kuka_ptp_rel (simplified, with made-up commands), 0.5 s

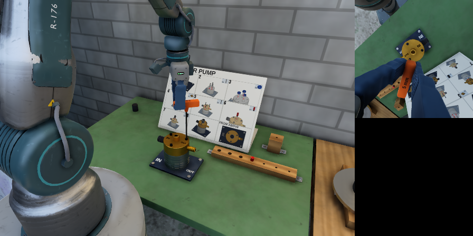R joints 7 14 122 0 44 49, 453 -55 251, 0 0 -100, 83 55 0, 19. Torso joints 253. Base. Camera -146 -342 601, 77 37 -52, 43 -90 -2

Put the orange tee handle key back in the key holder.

PTP_REL {A1 5.12, A2 2.81, A3 -6.76, A4 0.23, A5 3.94, A6 -17.02}
GRIP(0.0)
